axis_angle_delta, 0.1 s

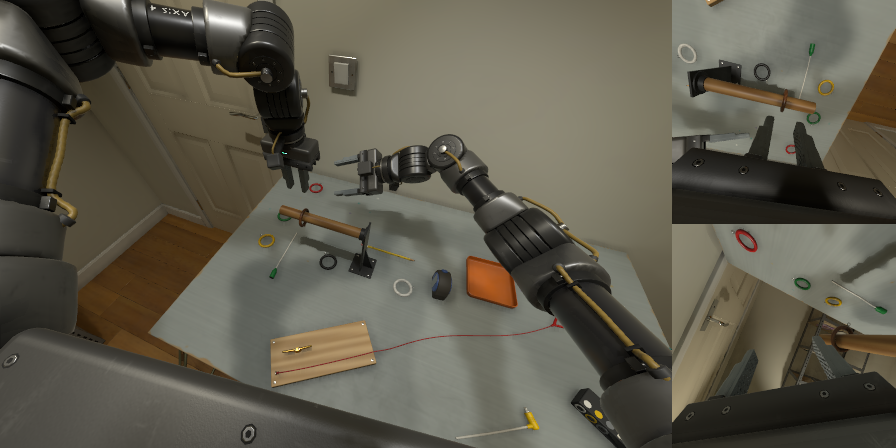R 659 125 212, 9 91 -42, -81 -18 -56, 77. L 543 203 271, 6 -1 -100, 16 99 0, 29. Camera 125 16 650, 63 14 -76, 22 -98 0

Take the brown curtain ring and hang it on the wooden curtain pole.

right position: 0.0 0.0 0.0
left position: 0.0 0.0 2.2; rotation: 0.44 0.89 -0.11 0.2
